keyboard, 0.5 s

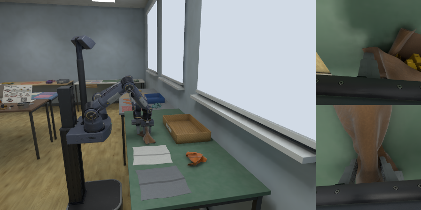R -95 650 1558, -3 99 15, -98 0 -18, 44. L -176 672 1608, 8 90 -43, 98 0 18, 0. Base. Camera 688, 0 25 97, 100 0 0

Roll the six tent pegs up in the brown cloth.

L> a16 f1
